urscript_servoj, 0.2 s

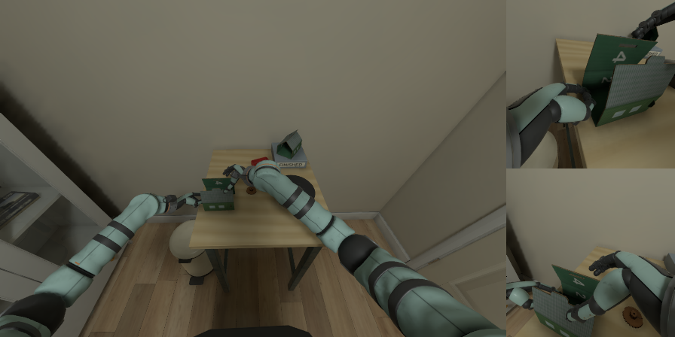R joints 52 15 -35 86 51 -64 80, 576 79 120, -2 69 -73, 100 6 3, 72, tips 13 -3 104, 18 82 105, 4 82 105. L joints 31 40 -24 83 95 -56 45, 543 171 11, -16 -79 -60, -98 4 21, 0, tips 28 -65 79, 24 -93 102, 4 -33 54. Torso joints 240. Base. Camera 149 -3 572, 74 -3 -67, -4 -100 1
servoj([0.9006, 0.2560, -0.6045, 1.4983, 0.8826, -1.1119, 1.3917]) # right
rq_move(26) # right
set_thumb([0.013, -0.003, 0.104]) # right
set_index([0.018, 0.082, 0.105]) # right
set_middle([0.004, 0.082, 0.105]) # right
servoj([0.5335, 0.6971, -0.4177, 1.4463, 1.6637, -0.9784, 0.7767]) # left
rq_move(255) # left
set_thumb([0.028, -0.065, 0.079]) # left
set_index([0.024, -0.093, 0.102]) # left
set_middle([0.004, -0.033, 0.054]) # left
set_torso([0.240])
set_base([0.000, 0.000, 0.0000])

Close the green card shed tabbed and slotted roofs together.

servoj([0.8936, 0.2074, -0.6242, 1.4479, 0.8073, -1.0752, 1.4596]) # right
set_thumb([0.012, -0.003, 0.104]) # right
set_index([0.018, 0.081, 0.105]) # right
set_middle([0.004, 0.081, 0.105]) # right
servoj([0.5372, 0.6969, -0.4224, 1.4397, 1.6650, -0.9847, 0.7869]) # left
set_index([0.021, -0.091, 0.102]) # left
set_base([0.000, 0.000, 0.0002])
